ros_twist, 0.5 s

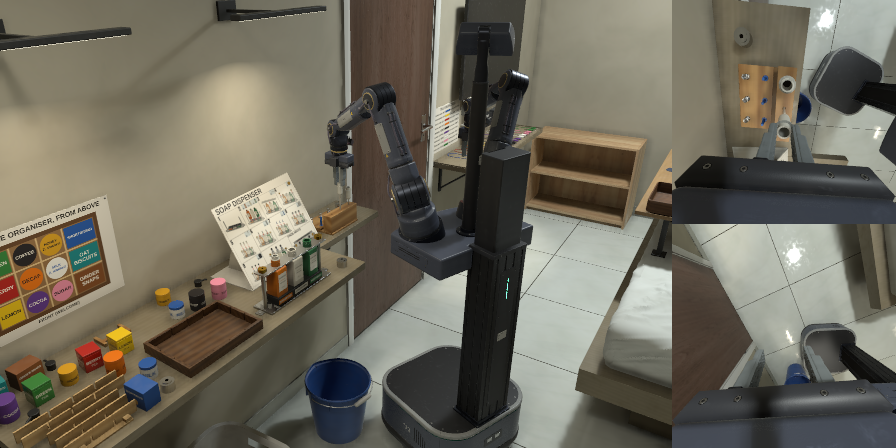R 402 -440 196, 0 0 -100, -100 -4 0, 55. L 474 214 195, 0 0 -100, -94 -35 0, 19. Base. Camera -1305 1409 982, 76 -50 -41, -56 -83 -2

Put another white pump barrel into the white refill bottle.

right_twist: {linear: {x: 0.000, y: 0.000, z: 0.000}, angular: {x: 0.00, y: 0.00, z: 0.00}}
right_gripper: {position: 0.055}
left_twist: {linear: {x: -0.073, y: 0.091, z: 0.138}, angular: {x: 0.00, y: -0.01, z: 0.31}}
left_gripper: {position: 0.000}
cmd_vel: {linear: {x: 0.000, y: 0.000}, angular: {z: 0.000}}
